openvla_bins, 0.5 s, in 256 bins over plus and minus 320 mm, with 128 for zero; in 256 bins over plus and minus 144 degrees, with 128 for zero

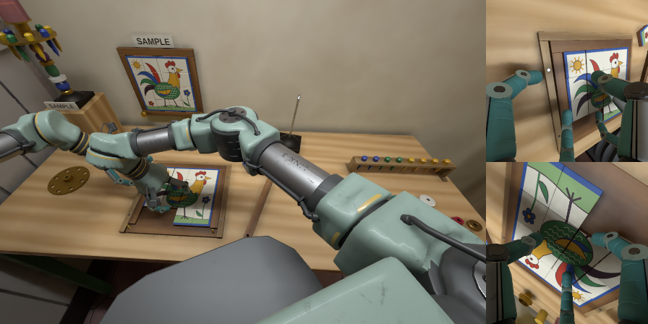R -211 101 614, 33 53 78, -94 15 30, 77, tips 0 -46 147, 41 23 147, -41 24 147. L -341 19 643, 49 40 77, 77 -62 -16, 77, tips 0 46 147, 40 -24 147, -41 -24 147. Base. Head -21 47. Camera 567, 0 -68 -73

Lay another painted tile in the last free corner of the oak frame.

163 123 111 127 133 133 137 128 128 128 128 128 128 128 128 128 164 117 126 128 128 128 138 128 128 128 128 128 128 128 128 128 128 128 128 128 128
